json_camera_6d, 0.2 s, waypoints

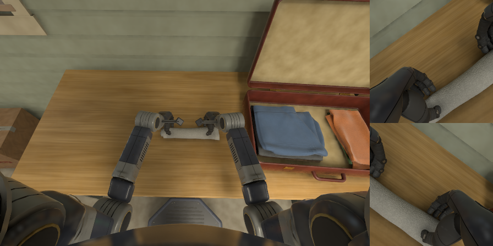R 105 28 815, -14 59 79, -9 -81 58, 35, tips 15 22 124, 21 72 126, 4 72 125, -12 73 122, -28 75 109. L -70 27 815, 14 60 79, -11 80 -59, 31, tips 15 -24 124, 21 -70 125, 3 -70 126, -12 -70 121, -28 -72 109. Base. Head 1 60. Camera 1560, 0 -50 -87
{"right": {"position": [0.105, 0.028, 0.815], "rotation": [-0.986, -0.010, -0.169, -0.091, -0.807, 0.583], "gripper": 0.035, "thumb": [0.015, 0.022, 0.124], "index": [0.021, 0.072, 0.126], "middle": [0.004, 0.072, 0.125], "ring": [-0.012, 0.073, 0.122], "little": [-0.028, 0.075, 0.109]}, "left": {"position": [-0.070, 0.027, 0.815], "rotation": [0.984, 0.004, -0.181, -0.112, 0.799, -0.591], "gripper": 0.031, "thumb": [0.015, -0.024, 0.124], "index": [0.021, -0.070, 0.125], "middle": [0.003, -0.070, 0.126], "ring": [-0.012, -0.070, 0.121], "little": [-0.028, -0.072, 0.109]}, "base": [0.000, 0.000, 0.000], "head": [0.018, 1.048]}

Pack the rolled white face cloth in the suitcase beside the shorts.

{"right": {"position": [0.105, 0.027, 0.814], "rotation": [-0.986, 0.000, -0.169, -0.091, -0.841, 0.534], "gripper": 0.035, "thumb": [0.015, 0.022, 0.124], "index": [0.021, 0.072, 0.126], "middle": [0.004, 0.072, 0.125], "ring": [-0.012, 0.073, 0.122], "little": [-0.028, 0.075, 0.109]}, "left": {"position": [-0.070, 0.027, 0.814], "rotation": [0.984, 0.015, -0.180, -0.112, 0.833, -0.542], "gripper": 0.030, "thumb": [0.015, -0.024, 0.124], "index": [0.021, -0.070, 0.125], "middle": [0.004, -0.070, 0.126], "ring": [-0.012, -0.071, 0.121], "little": [-0.028, -0.072, 0.109]}, "base": [0.000, 0.000, 0.000], "head": [0.020, 1.046]}
